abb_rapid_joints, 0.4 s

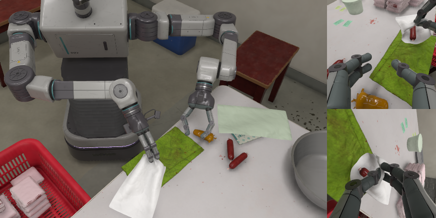R joints 114 -5 -84 78 44 -66 72, 775 254 93, 65 39 -66, 66 15 74, 0, tips 0 -3 146, 12 6 148, -12 6 147. L joints 121 96 -86 112 -88 44 -96, 686 410 95, 76 -22 -61, -35 -93 -9, 38, tips 0 28 146, 12 -27 147, -12 -27 147. Torso joints 32. Camera 1363 205 948, -68 9 -73, 8 100 4
T_ROB_R: MoveAbsJ [113.7,-5.3,-84.2,78.4,44.2,-66.1,71.5], vmax, fine, tool0;
T_ROB_R: g_MoveTo 0.0;
T_ROB_R: Set_thumb [0.0,-3.4,146.2];
T_ROB_R: Set_index [11.5,6.3,147.5];
T_ROB_R: Set_middle [-11.5,6.4,147.3];
T_ROB_L: MoveAbsJ [120.6,95.7,-86.1,112.4,-88.3,43.8,-96.1], vmax, fine, tool0;
T_ROB_L: g_MoveTo 37.9;
T_ROB_L: Set_thumb [0.0,28.3,145.9];
T_ROB_L: Set_index [11.5,-26.9,146.9];
T_ROB_L: Set_middle [-11.5,-26.6,146.7];
Set_torso [32.1];

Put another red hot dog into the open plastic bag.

T_ROB_R: Set_thumb [0.0,11.3,138.5];
T_ROB_R: Set_index [11.5,-5.9,142.0];
T_ROB_R: Set_middle [-11.5,-6.0,141.8];
T_ROB_L: MoveAbsJ [119.4,97.9,-82.0,105.4,-87.2,56.8,-104.2], vmax, fine, tool0;
T_ROB_L: g_MoveTo 38.4;
T_ROB_L: Set_thumb [0.0,28.6,145.9];
T_ROB_L: Set_index [11.5,-27.2,147.0];
T_ROB_L: Set_middle [-11.5,-27.0,146.7];
